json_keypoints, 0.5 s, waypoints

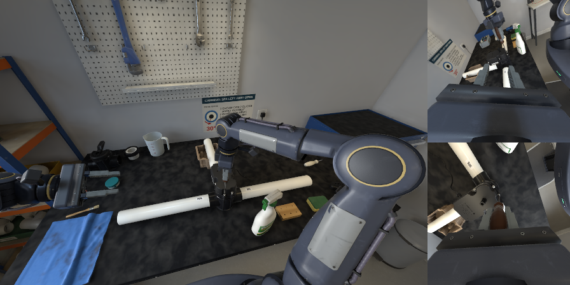R 433 -157 285, 1 0 -100, -90 45 -1, 27. L 404 210 374, 14 -94 -30, -88 3 -48, 42. Base. Camera 56 -19 745, 78 -18 -60, -23 -97 0
{"right": {"points": [431.5, -157.0, 404.6, 453.7, -168.0, 284.8, 411.3, -146.9, 284.3]}, "left": {"points": [387.3, 323.2, 409.9, 376.4, 210.7, 359.0, 430.8, 209.0, 389.0]}, "base": [0.0, 0.0, 0.000]}

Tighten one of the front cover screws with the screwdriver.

{"right": {"points": [431.5, -158.8, 395.9, 430.1, -168.1, 275.9, 431.9, -148.2, 276.0]}, "left": {"points": [387.4, 322.9, 410.0, 376.7, 210.4, 359.1, 431.1, 208.8, 389.1]}}
